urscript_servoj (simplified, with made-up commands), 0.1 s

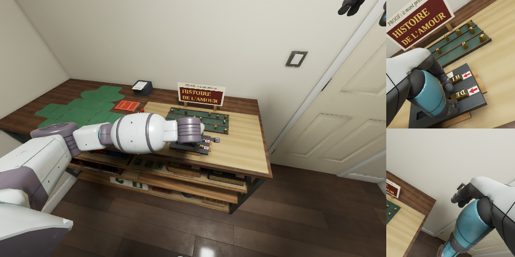R joints 113 56 -55 108 -102 105 -134, 630 -289 583, 0 0 -100, 100 0 0, 119, tips 21 -14 152, 30 130 154, 6 130 155. L joints 69 44 -76 128 26 -90 82, 568 77 60, 0 -1 -100, -100 -7 0, 9, tips 21 -37 153, 24 -79 154, 9 -54 90. Torso joints 531. Base. Head 12 47. Camera 153 16 626, 66 14 -74, 20 -98 0
right: servoj([1.9800, 0.9814, -0.9551, 1.8896, -1.7747, 1.8269, -2.3455])
right: rq_move(0)
right: set_thumb([0.021, -0.014, 0.152])
right: set_index([0.030, 0.130, 0.154])
right: set_middle([0.006, 0.130, 0.155])
left: servoj([1.2108, 0.7677, -1.3299, 2.2330, 0.4561, -1.5778, 1.4251])
left: rq_move(235)
left: set_thumb([0.021, -0.037, 0.153])
left: set_index([0.024, -0.079, 0.154])
left: set_middle([0.009, -0.054, 0.090])
set_torso([0.531])
set_base([0.000, 0.000, 0.0000])
set_head([0.2035, 0.8263])

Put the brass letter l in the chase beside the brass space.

left: servoj([1.2411, 0.7711, -1.3280, 2.2362, 0.4864, -1.5689, 1.4016])
left: rq_move(234)
left: set_thumb([0.022, -0.037, 0.153])
left: set_index([0.023, -0.079, 0.154])
left: set_middle([0.009, -0.054, 0.092])
